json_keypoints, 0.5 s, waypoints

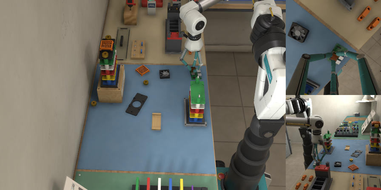R 271 -384 39, -4 0 -100, -99 -12 4, 15, tips 0 -9 198, 14 8 199, -14 8 199. Base. Camera 435 868 1283, 5 -65 -76, -100 -4 -2
{"arm": {"points": [275.6, -383.3, 159.2, 288.1, -381.6, 38.6, 253.8, -385.9, 40.0], "thumb": [0.0, -9.2, 198.1], "index": [13.8, 8.2, 198.8], "middle": [-13.7, 8.0, 198.7]}, "base": [0.0, 0.0, 0.000]}

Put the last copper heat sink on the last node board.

{"arm": {"points": [274.6, -383.3, 151.4, 280.0, -382.6, 31.1, 260.2, -385.1, 31.8], "thumb": [0.0, -3.2, 196.1], "index": [-3.1, 2.3, 192.8], "middle": [3.9, 2.4, 192.7]}, "base": [0.0, 0.1, 0.000]}
